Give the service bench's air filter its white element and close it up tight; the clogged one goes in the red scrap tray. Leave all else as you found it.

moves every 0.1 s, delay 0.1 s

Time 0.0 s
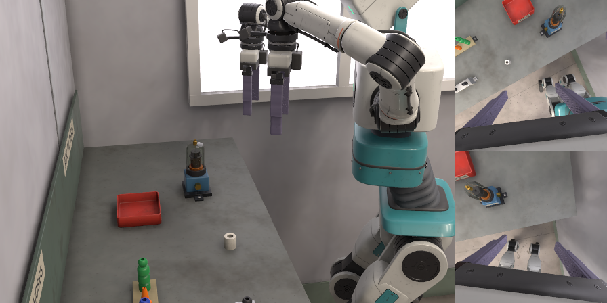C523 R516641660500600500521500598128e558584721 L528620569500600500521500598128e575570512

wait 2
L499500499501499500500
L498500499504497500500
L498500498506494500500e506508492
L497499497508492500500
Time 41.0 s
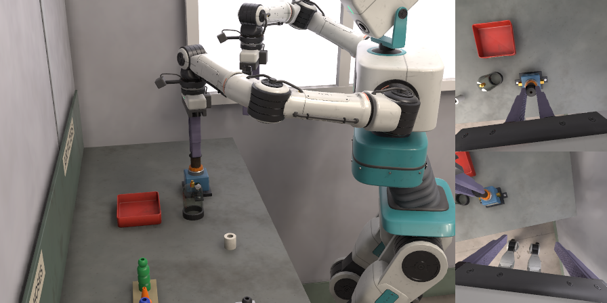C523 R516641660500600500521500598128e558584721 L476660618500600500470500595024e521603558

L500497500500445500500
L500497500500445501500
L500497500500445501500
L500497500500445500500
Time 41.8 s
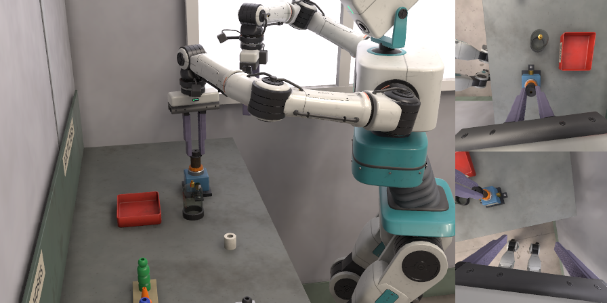C523 R516641660500600500521500598128e558584721 L476660618500600500408500461024e521602558

L500497500500445500500
L500497500500445500500
L500497500500445500500
L500497500500445500500
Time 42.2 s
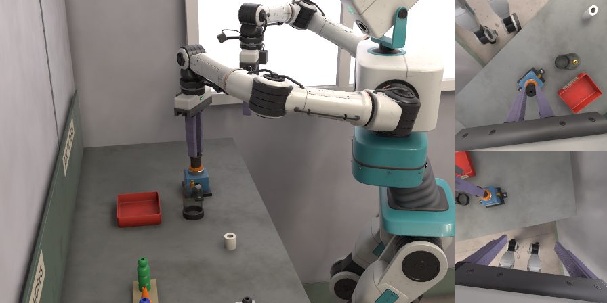C523 R516641660500600500521500598128e558584721 L476660618500600500467500405024e521600558

L500497500500445500500
L500497500499445500500
L500497500499445500500
L500497500500445500500
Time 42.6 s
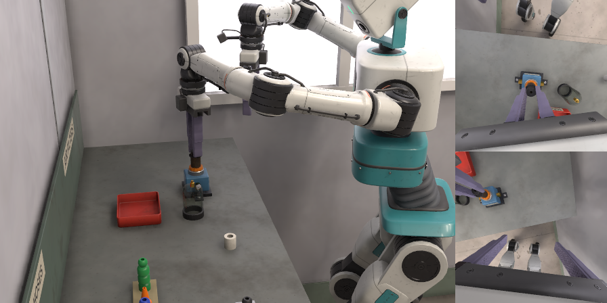C523 R516641660500600500521500598128e558584721 L476660618500600500549500413024e521599558

L500497500500445500500
L500497500500445500500e502492501
L500497500500446500500
L500497500500446500500
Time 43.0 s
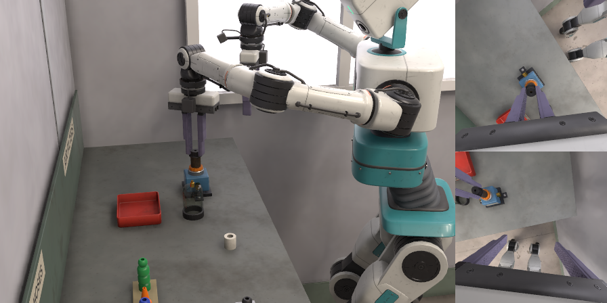C523 R516641660500600500521500598128e558584721 L476660618500600500597500477024e522597558

L500497500500449500500
L500497500500468500500
L500497500500489500500
hold
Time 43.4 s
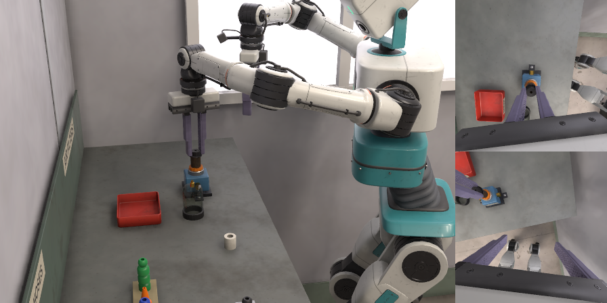C523 R516641660500600500521500598128e558584721 L476660618500600500593500536024e522596558

hold
L500497500500500500516
hold
hold
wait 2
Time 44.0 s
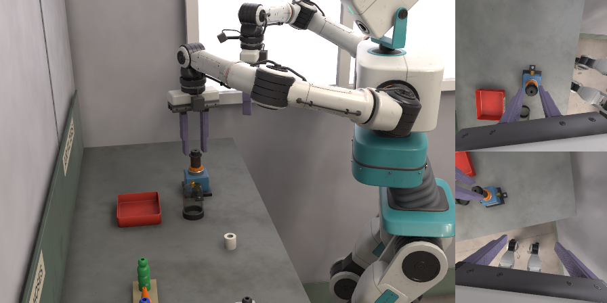C523 R516641660500600500521500598128e558584721 L476659618500600501593500536040e522595558

hold
L501502500499513500500
L501502500499535500500
L500502500500549500500
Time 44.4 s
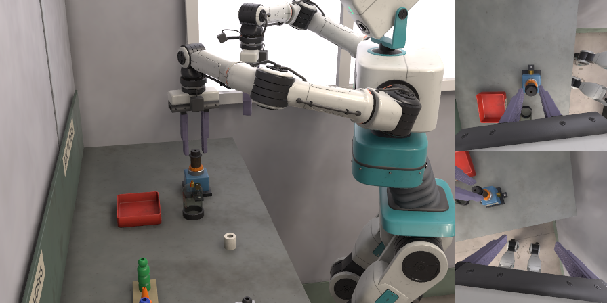C523 R516641660500600500521500598128e558584721 L476659618500600500598500521040e522595559

L500502499500554500500
L500501500500555500500
L500501500500555500500
L500500500500555500500
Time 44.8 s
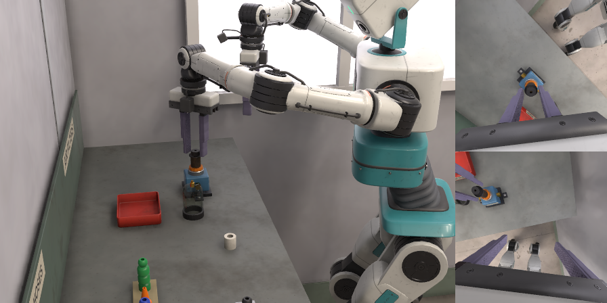C523 R516641660500600500521500598128e558584721 L476660618500600500582500443040e522598558

L500500500500555500500
L500500500500554500500
L500500500500554500500
L500500500500555500500e500499500
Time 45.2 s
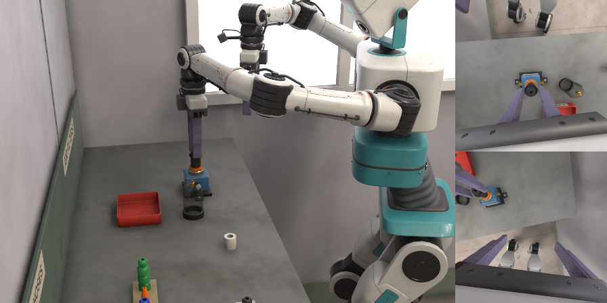C523 R516641660500600500521500598128e558584721 L476660618500600500513500401040e521600558

L500500500500555500500
L500499501500555500500
L500500500500555500500
L500500500500555500500
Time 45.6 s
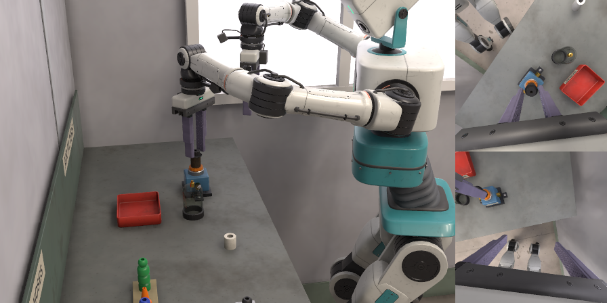C523 R516641660500600500521500598128e558584721 L476660618500600500435500424040e521600558

L500500500500555500500
L500500500500554500500
L500500500500554500500
L500500500500555500500
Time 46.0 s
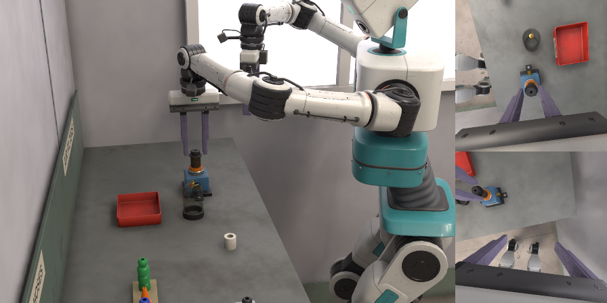C523 R516641660500600500521500598128e558584721 L476660618500600500400500497040e521602558

L500500500500555500500
L500500500500555500500
L500500500500555500500
L500500500500555500500
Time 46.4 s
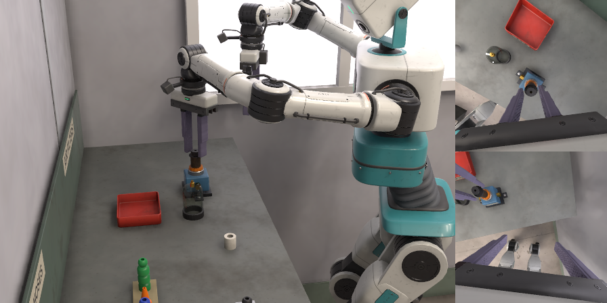C523 R516641660500600500521500598128e558584721 L476660618500600500431500572040e521603558

L500500500500554500500
L500500500500554500500
L500500500500555500500
L500500500499555500500e500498502
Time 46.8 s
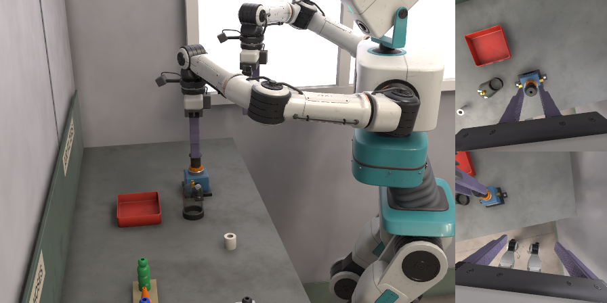C523 R516641660500600500521500598128e558584721 L476660618500600500507500600040e520604558

L500500500499555500500
L500500500500542500500
L500500500500520500500
hold
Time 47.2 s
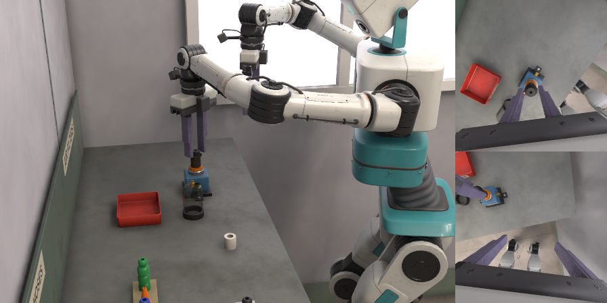C523 R516641660500600500521500598128e558584721 L476660618500600500569500573040e520604558

hold
hold
L500500500500500500460
hold
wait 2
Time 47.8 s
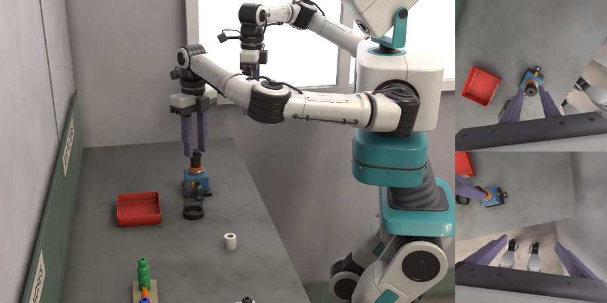C523 R516641660500600500521500598128e558584721 L476660618500600500570500571040e520604559

hold
L500500500
L500500500500487500500
L500499500500465500500
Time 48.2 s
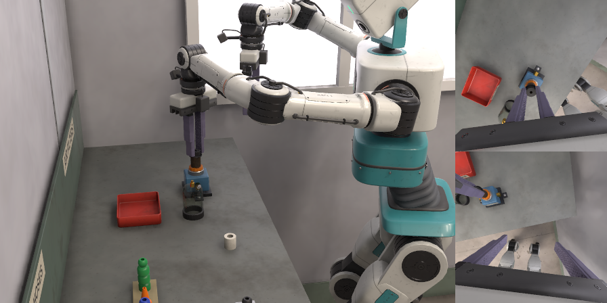C523 R516641660500600500521500598128e558584721 L476660618500600500568500573024e520604559

L500498500500451500500
L500498500500446500500
L500497500500445500500
L500497500500445500500
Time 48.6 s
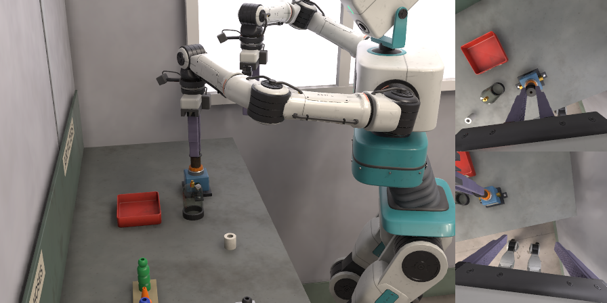C523 R516641660500600500521500598128e558584721 L476660618500600500501500600024e520604559

L500497500500445501500
L500497500500445501500e501494499
L500497500500445500500
L500497500500445500500
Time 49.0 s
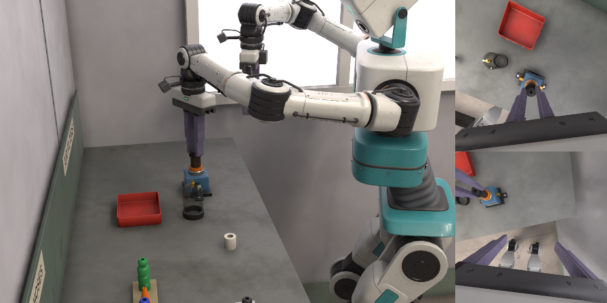C523 R516641660500600500521500598128e558584721 L476660618500600500426501568024e521603558

L500497500500445500500
L500497500500445501500
L500497500500446501500
L500497500500446500500
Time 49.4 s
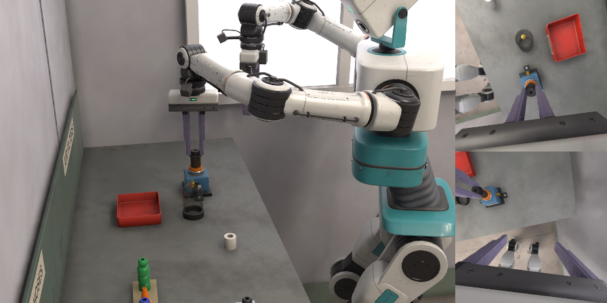C523 R516641660500600500521500598128e558584721 L476660618500600500400500491024e521602558

L500497500500445500500e501494501
L500497500500445501500
L500497500500445501500
L500497500500445500500
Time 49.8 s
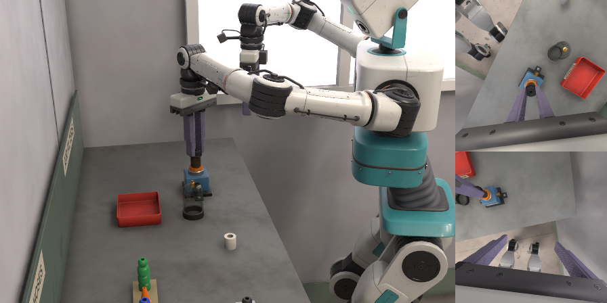C523 R516641660500600500521500598128e558584721 L476660618500600500440500420024e521600558

L500497500500445500500
L500497500500445501500
L500497500500445500500
L500497500500445500500
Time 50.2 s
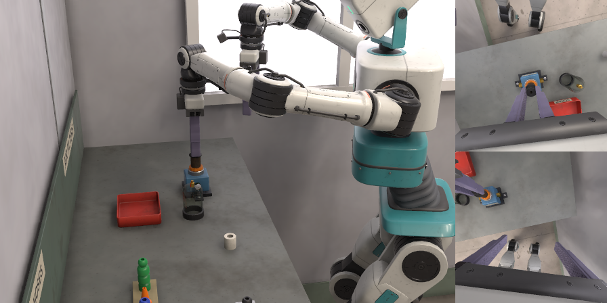C523 R516641660500600500521500598128e558584721 L476660618500600500519500402024e521600558

L500497500500445500500e502492500
L500497500500445500500
L500497500499445500500
L500497500499446500500
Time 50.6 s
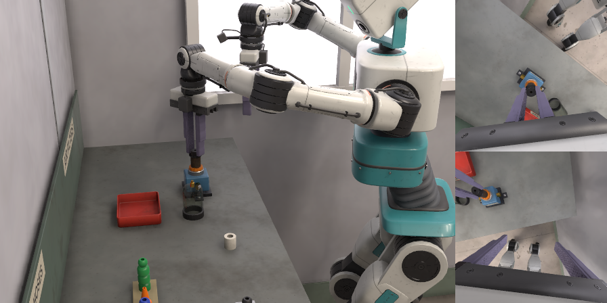C523 R516641660500600500521500598128e558584721 L476660618500600500586500449024e522597558

L500497500500446500500
L500497500500445500500
L500497500500457500500
L500497500500480500500
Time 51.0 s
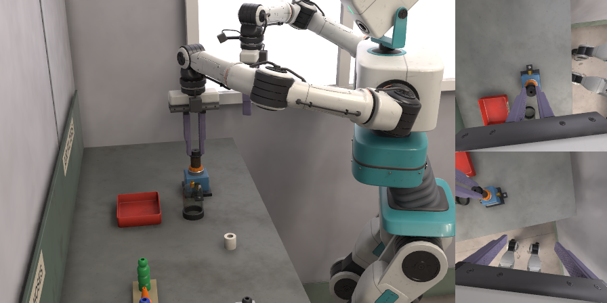C523 R516641660500600500521500598128e558584721 L476660618500600500596500527024e522596559

L500497500500495500500
hold
hold
L500497500500500500516
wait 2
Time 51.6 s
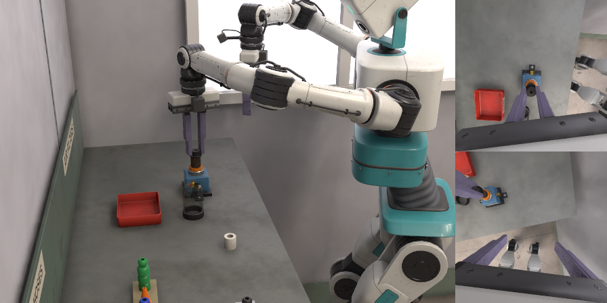C523 R516641660500600500521500598128e558584721 L476660618500600500593500536024e522596559

hold
hold
hold
L501502499500513500500
